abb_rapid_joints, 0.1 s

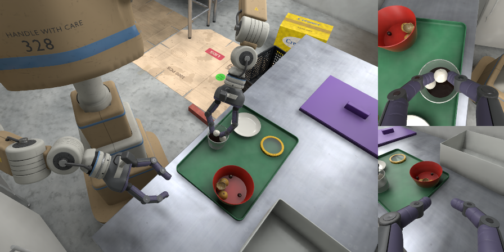R joints 47 0 -44 75 -44 -31 134, 505 117 136, 41 75 -51, 88 -48 0, 29, tips 0 -23 146, 0 23 147. L joints 64 83 -86 116 -34 1 155, 378 338 71, 41 -48 -78, -79 -62 -3, 15, tips 0 16 146, 0 -16 146. Torso joints 594. Base. Camera 746 75 734, -52 23 -82, 40 92 1
T_ROB_R: MoveAbsJ [47.1,0.0,-44.2,75.4,-44.3,-30.9,133.8], vmax, fine, tool0;
T_ROB_R: g_MoveTo 29.5;
T_ROB_R: Set_thumb [0.0,-23.2,146.1];
T_ROB_R: Set_index [0.0,22.9,146.7];
T_ROB_L: MoveAbsJ [64.2,82.7,-86.4,115.9,-34.2,1.4,154.7], vmax, fine, tool0;
T_ROB_L: g_MoveTo 15.4;
T_ROB_L: Set_thumb [0.0,16.2,145.5];
T_ROB_L: Set_index [0.0,-15.8,146.1];
Set_torso [593.9];
Set_base [0.0,0.0,0.0];

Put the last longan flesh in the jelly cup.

T_ROB_R: g_MoveTo 29.7;
T_ROB_R: Set_thumb [0.0,-23.1,146.1];
T_ROB_R: Set_index [0.0,22.7,146.7];
T_ROB_L: MoveAbsJ [64.3,82.3,-86.2,115.5,-34.5,1.5,154.9], vmax, fine, tool0;
T_ROB_L: g_MoveTo 0.5;
T_ROB_L: Set_thumb [0.0,9.8,143.6];
T_ROB_L: Set_index [0.0,-5.2,142.1];
Set_base [0.1,-0.1,0.0];
